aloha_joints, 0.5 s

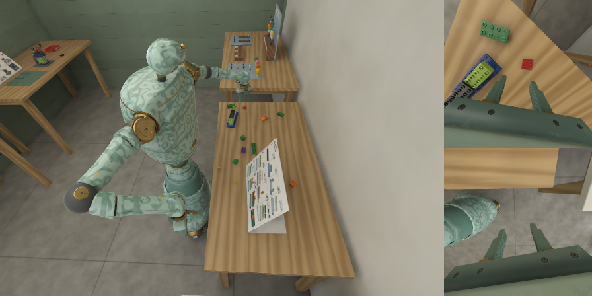R joints 37 95 -62 126 -126 74 166, 283 -432 178, 0 -1 -100, 48 -88 1, 50. L joints -18 61 21 75 95 -94 135, 268 655 97, 1 -1 -100, 76 66 0, 49. Torso joints 392. Base. Camera 582 -706 1087, -24 62 -74, 95 32 -3
[-0.320, 1.072, 0.361, 1.307, 1.650, -1.639, 2.364, 0.44, 0.639, 1.667, -1.086, 2.198, -2.199, 1.296, 2.904, 0.45, 0.392, 0.000, 0.000, 0.000]

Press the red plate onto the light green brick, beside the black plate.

[-0.054, 1.010, 0.179, 0.996, 1.533, -1.521, 2.231, 0.44, 0.639, 1.666, -1.086, 2.198, -2.200, 1.296, 2.904, 0.45, 0.392, 0.000, 0.000, -0.001]
